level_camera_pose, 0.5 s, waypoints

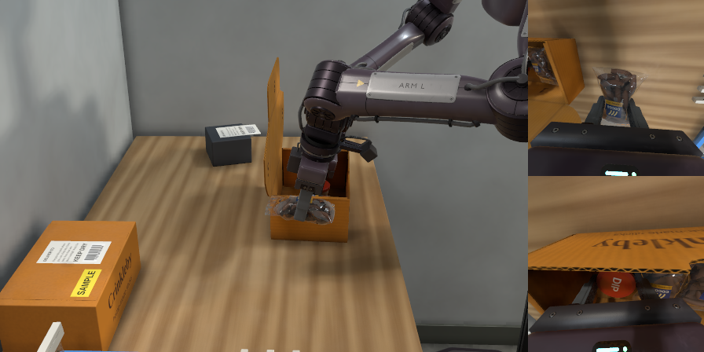R 116 688 1407, -19 96 19, -11 18 -98, 64. L 62 558 1063, -20 96 18, -18 14 -97, 39. Base. Camera 1501, -1 42 91, 100 2 0
R529672602481596519489518402064 L516640516480596518482514403039 B500500500

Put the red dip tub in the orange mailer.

R529672602481596519489518402079 L516640516480596517482514403038
